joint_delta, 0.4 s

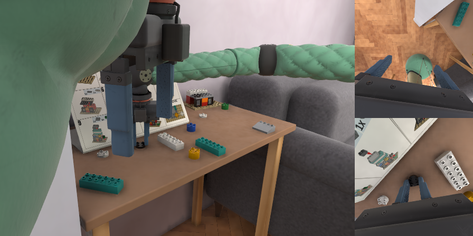R joints 85 15 -90 91 -95 89 -66, 767 130 759, 0 0 -100, -62 -79 0, 25. L joints 83 92 -55 141 112 -107 76, 406 434 995, 0 0 -100, 41 -91 0, 110. Torso joints 479. Base. Camera 177 645 1113, 62 -71 -34, -75 -66 3

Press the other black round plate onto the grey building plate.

R513530511534514515518475 L500499500500500500501500 B500500500
